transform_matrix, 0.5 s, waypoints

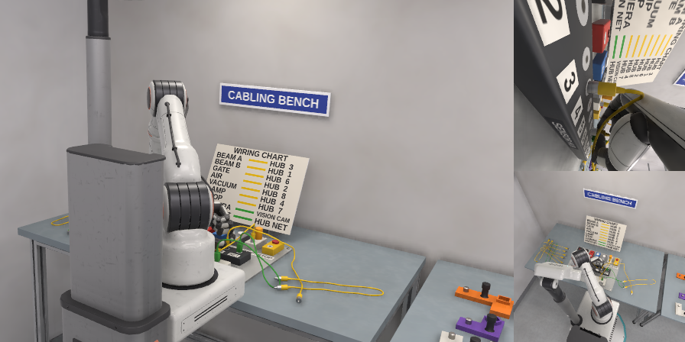R 472 136 51, -10 -87 -49, 98 -16 8, 0, tips 20 51 154, 26 80 156, 9 63 92, -15 60 82, -31 58 74. Base. Camera -860 -716 671, 85 48 -22, 51 -86 6
matrix: 0.151 0.983 -0.103 0.472 0.472 -0.164 -0.866 0.136 -0.869 0.082 -0.489 0.051; gripper: 0.000; thumb: 0.020 0.051 0.154; index: 0.026 0.080 0.156; middle: 0.009 0.063 0.092; ring: -0.015 0.060 0.082; little: -0.031 0.058 0.074
base: 0.000 0.000 0.000

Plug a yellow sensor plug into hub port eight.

matrix: 0.147 0.984 -0.105 0.473 0.463 -0.162 -0.871 0.134 -0.874 0.079 -0.480 0.047; gripper: 0.014; thumb: 0.025 0.042 0.154; index: 0.024 0.092 0.157; middle: 0.009 0.062 0.106; ring: -0.014 0.057 0.094; little: -0.030 0.056 0.083
